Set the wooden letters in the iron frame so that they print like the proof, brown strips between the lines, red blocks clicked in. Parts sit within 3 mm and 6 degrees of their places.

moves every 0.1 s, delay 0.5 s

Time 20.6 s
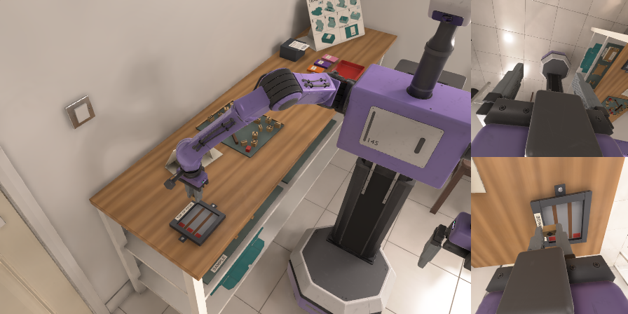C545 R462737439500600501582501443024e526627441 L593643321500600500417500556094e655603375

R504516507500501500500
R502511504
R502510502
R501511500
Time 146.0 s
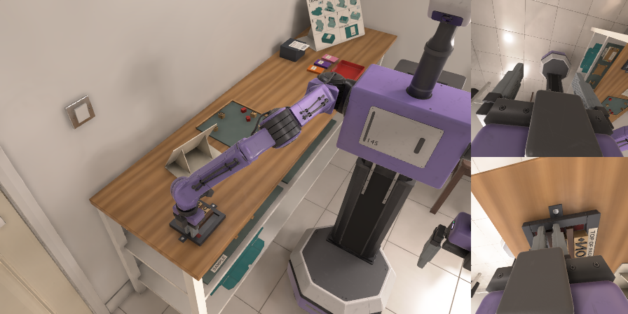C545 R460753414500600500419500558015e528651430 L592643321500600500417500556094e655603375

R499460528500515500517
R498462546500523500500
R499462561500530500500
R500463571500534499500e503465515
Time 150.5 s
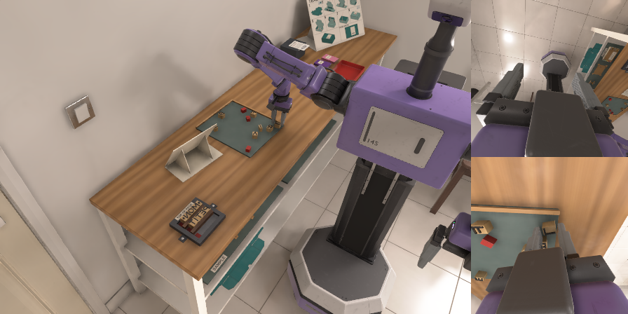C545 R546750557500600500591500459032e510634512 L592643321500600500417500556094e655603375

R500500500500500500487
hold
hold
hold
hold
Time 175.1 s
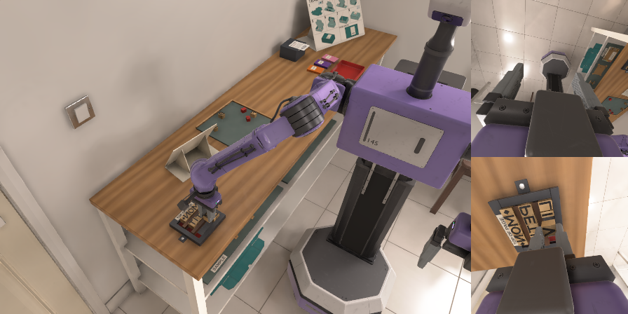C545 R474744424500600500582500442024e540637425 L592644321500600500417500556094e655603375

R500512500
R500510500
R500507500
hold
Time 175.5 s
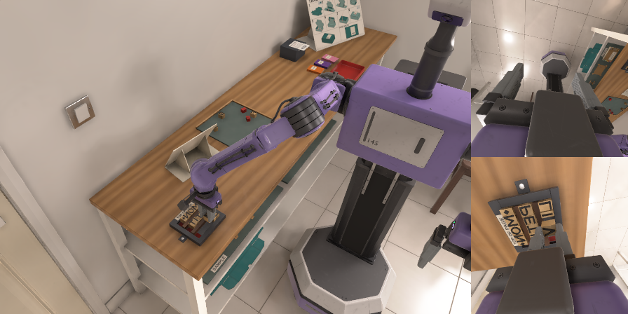C545 R474744424500600500582500442024e540637425 L592644321500600500417500556094e655603375

R499502501
R499504501
R499508501
R500509500
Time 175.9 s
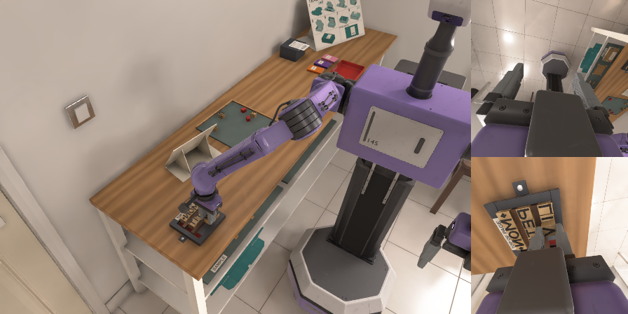C545 R474748424500600500582500442024e539639425 L592644321500600500417500556094e655603375

R500508500
R501505501
R502503502
hold
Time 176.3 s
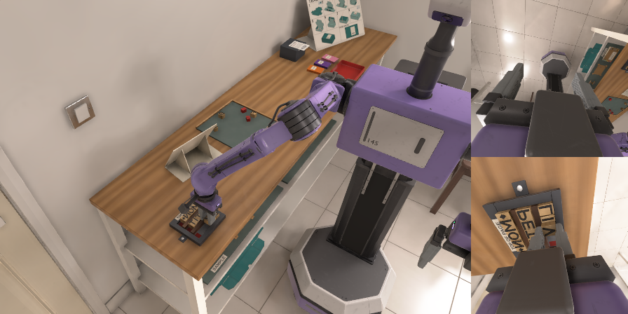C545 R474749424500600500582500442024e538640425 L593643321500600500417500556094e655603375

R501500502
hold
hold
R500500501500500500510
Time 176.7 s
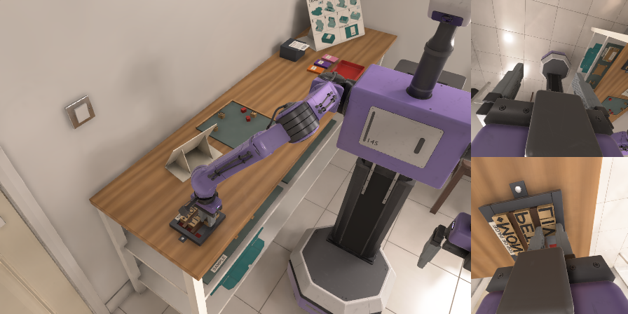C545 R474752424500600500582500442024e537642425 L592644321500600500417500556094e655603375

R500500501500500500503
hold
hold
hold
R500495499
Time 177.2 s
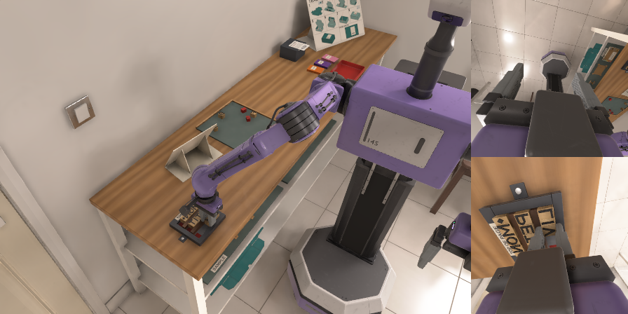C545 R474752424500600500582500442024e537641425 L592644321500600500417500556094e655603375

R500489500
R500477501
R501468505500502500500e510480501
R502468516500505500500e510479502
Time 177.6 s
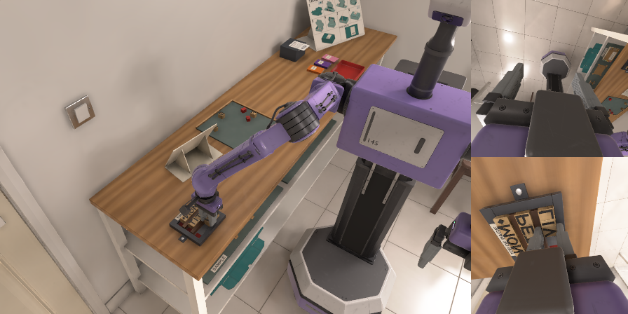C545 R474752425500600500582500442027e537642426 L592643321500600500417500556094e655603375

R505476530500509500504
R508487548500514500500
R511495563500519499500
R514499574500522499500e488484515
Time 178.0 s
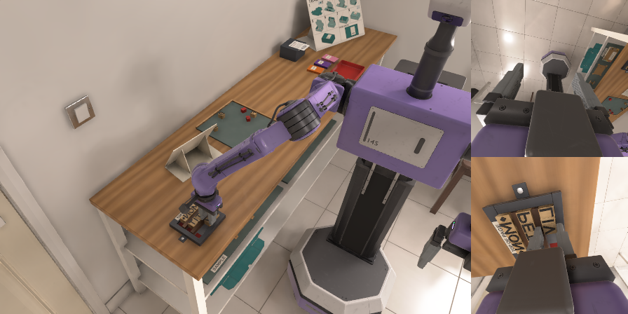C545 R474749425500600500582500442027e538639426 L592644321500600500417500556094e655603375

R517500580500524499500e485486517
R521501581501525500500
R524501580501525500500
R527501579501525500500e477489526
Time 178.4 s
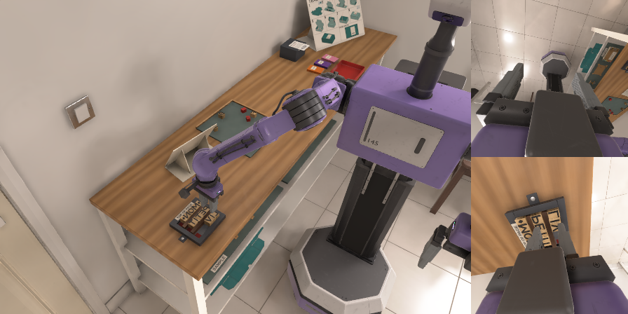C545 R475740433499600500576500435031e541632427 L593644321500600500417500556094e655603375

R530501578500525500500e475491529
R533501578500525500500e474494531
R535501577501525500500e473496534
R538501575501525499500e472498537
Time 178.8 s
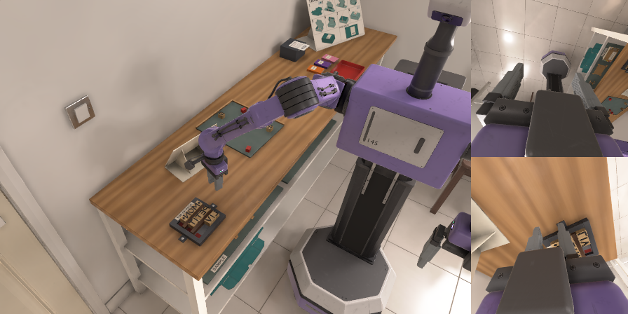C545 R480740459500600499556499417031e536627433 L592644321500600500417500556094e655603375

R540501573501525499500e472501541
R543501572500525500500e471505544
R545501570500525500500
R547501569501525500500
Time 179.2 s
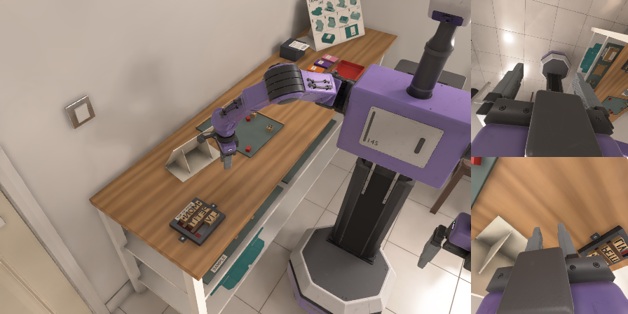C545 R490740485499600499530499405031e527623443 L592644321500600500417500556094e655603375

R550501567501525500500e477512556
R552501565501524500500e479516557
R552503562501524500500e482520559
R548510554501521499500e486523559
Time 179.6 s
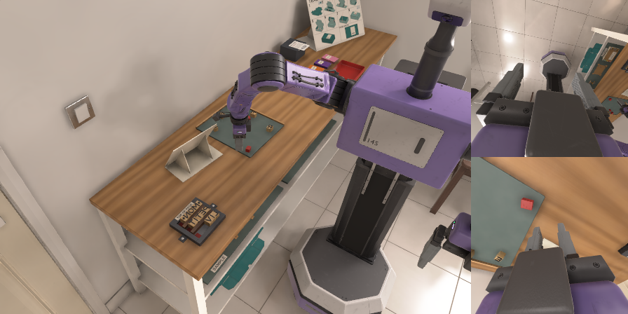C545 R503740510500600499501499400031e518623456 L592644321500600500417500556094e655603375

R541517545501518499500e490525554
R529516530500512499500
R518510518500507500500
hold
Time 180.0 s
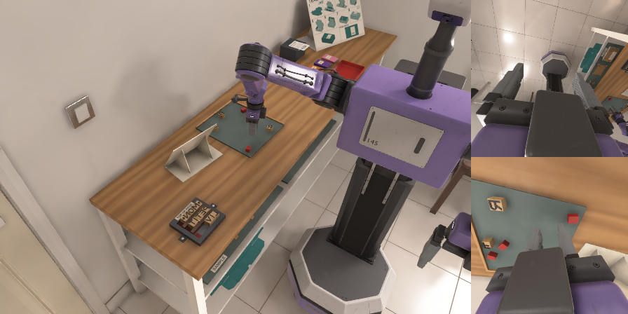C545 R519741533499600499472499404031e509626475 L592644321500600500417500556094e655603375

R503501503
R500500501501501500500
hold
hold
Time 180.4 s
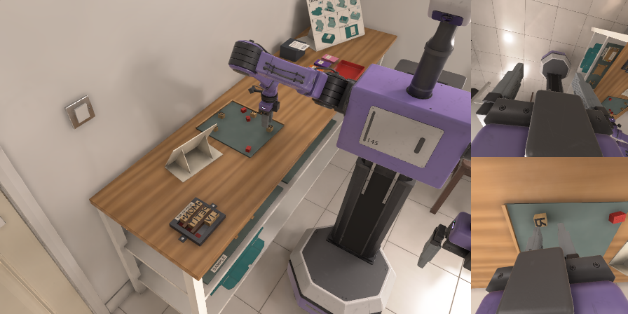C545 R533745549500600499452500412031e505634493 L592643321500600500417500556094e655603375

hold
R500503500500499500500
R500506500
R500511500
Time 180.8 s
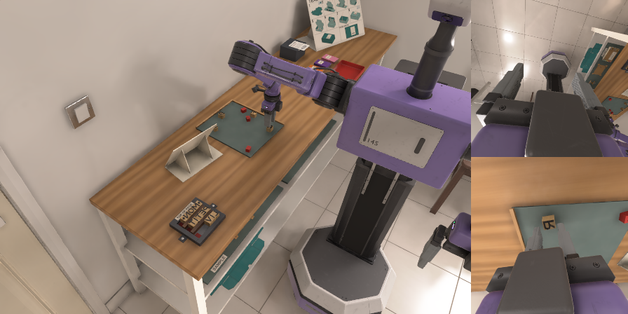C545 R535746551500600500449500414031e505635496 L593644321500600500417500556094e655603375

R500514500
R500513500
R500510500
hold
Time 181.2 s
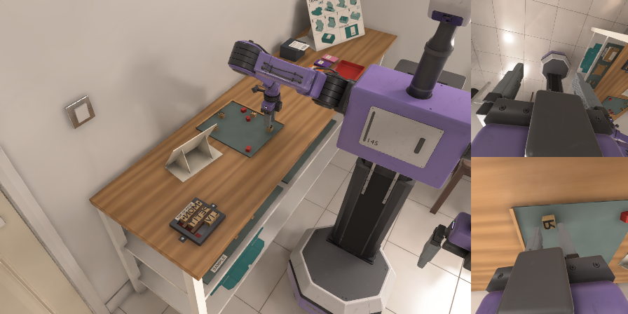C545 R535746551500600500449500414031e505635496 L592644321500600500417500556094e655603375

hold
hold
hold
R500500500500500500488
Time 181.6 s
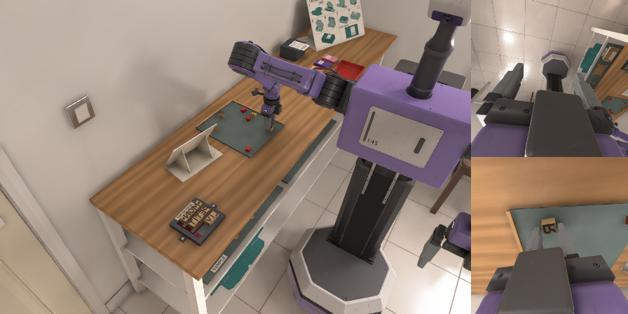C545 R535751551500600500450500414031e505637499 L592643321500600500417500556094e655603375

hold
hold
hold
hold
hold
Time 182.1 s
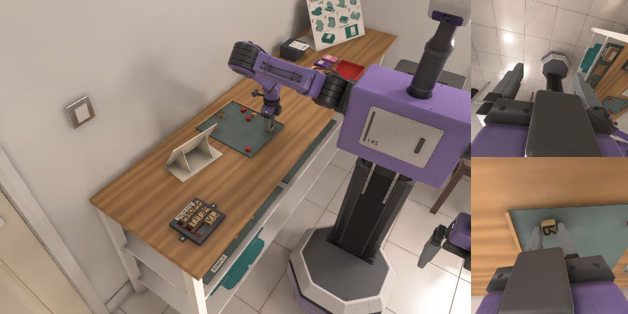C545 R535752551500600500450500414031e505638499 L592644321500600500417500556094e655603375

R500495500
R500488500
R499476498
R496467495500498500500
R488468486500495500500
R477476475500490500500e505483458
R464487460500485500500
